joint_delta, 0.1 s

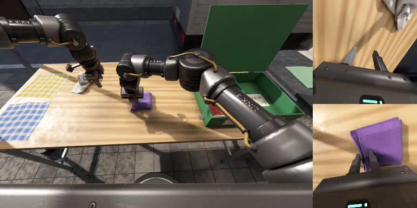R joints 89 -17 -101 61 -71 -10 164, 565 133 844, 27 11 -96, 9 -99 -9, 26. L joints 112 32 -121 91 -67 3 65, 624 313 941, 25 9 -96, 96 11 26, 48. Torso joints 685. Base. Head 0 52. Camera 125 0 1373, 61 0 -79, 0 -100 0

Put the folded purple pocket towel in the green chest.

R507503508526513499524500 L503500501500498503500500 T497 B500500500
